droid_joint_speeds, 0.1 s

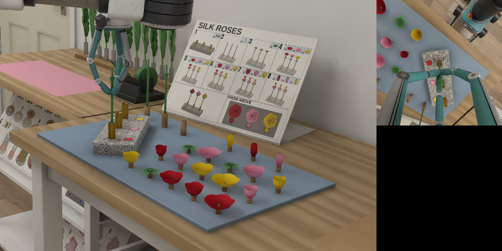R joints 87 40 -81 105 -93 96 148, 472 -97 159, 0 0 -100, -11 99 0, 2, tips 0 -6 199, 7 4 199, -7 4 199. Torso joints 350. Base. Camera -320 -1257 515, 64 71 -30, 76 -65 5

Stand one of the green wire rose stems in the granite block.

[0.00, 0.00, 0.00, 0.00, 0.00, 0.00, 0.00, 0.99, 0.000, -0.021, 0.001, 0.031, 0.009, 0.010, -0.040, 0.010, 0.010, 0.000, 0.000, 0.000, 0.00]
